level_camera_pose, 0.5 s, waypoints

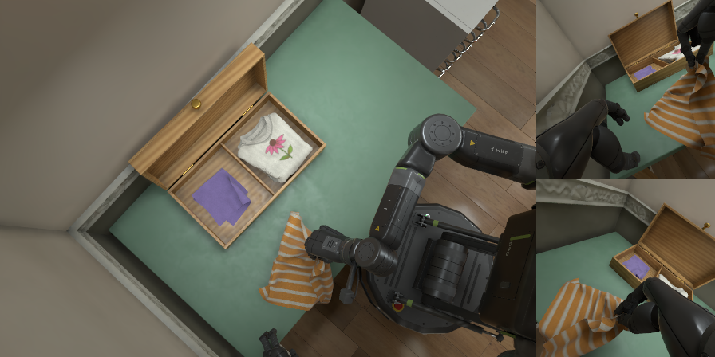R 127 1194 -11, -4 99 -15, -89 3 46, 0, tips 14 39 125, 24 49 125, 6 50 125, -10 42 56, -22 41 51. L 39 1212 -235, 1 96 27, 74 18 -65, 56, tips 15 -11 124, 24 -82 125, 6 -83 125, -10 -40 66, -21 -39 59. Base. Camera 2115, 0 99 15, 100 0 0
R532798247496599485411503546000t500500500i500500500m500500500r500500500l500500500 L510803191501596527574518435056t500500500i500500500m500500500r500500500l500500500 B500500500

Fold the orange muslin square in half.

R549805251494598483411503546000t506539479i494482491m498483490l501499501 Lr500500499
